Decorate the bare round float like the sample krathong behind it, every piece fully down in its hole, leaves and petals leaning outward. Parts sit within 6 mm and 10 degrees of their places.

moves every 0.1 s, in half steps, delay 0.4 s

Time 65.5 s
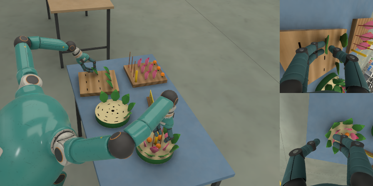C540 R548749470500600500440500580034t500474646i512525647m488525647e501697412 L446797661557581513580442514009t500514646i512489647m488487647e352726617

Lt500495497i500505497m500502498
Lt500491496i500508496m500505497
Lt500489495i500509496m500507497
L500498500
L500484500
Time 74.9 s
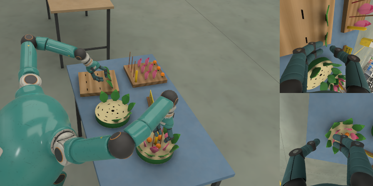C540 R548749470500600500440500580034t500474646i512525647m488525647e501697412 L468786625557581514580441514017t500518646i512483647m488484647e361725619

L510512503
L520528504
L527540507
L530542505t500496500i500504500m500504500
L524534504t500495500i500505500m500505500e532506506
L516520503t500495500i500505500m500505500
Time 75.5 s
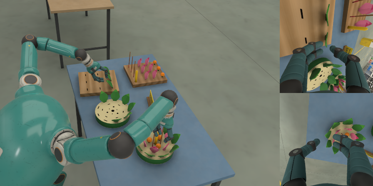C540 R548749470500600500440500580034t500474646i512525647m488525647e501697412 L469788625557581514580441514017t500518646i512483647m488484647e362725620

L508508502t500495500i500506500m500505500
L502506501t500495500i500505500m500505500
L502504501t500495500i500506500m500505500
Lt500495500i500506500m500505500
Lt500497499i500503499m500503499
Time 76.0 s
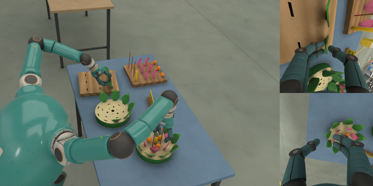C540 R548749470500600500440500580034t500474646i512525647m488525647e501697412 L475797626557581514580441514007t500513646i512488647m488488647e370728622

Lt500493496i500505497m500505497
Lt500489494i500507496m500507496
hold
L500498500i500508497m500508497
L500484500
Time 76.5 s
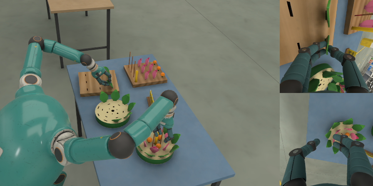C540 R548749470500600500440500580034t500474646i512525647m488525647e501697412 L476797627557581514580441514000t500509646i512493647m488493647e371728622

L500464500
L499440497499502502500
L495424488501504504500
L488418465501510509500
L483420436501518515500
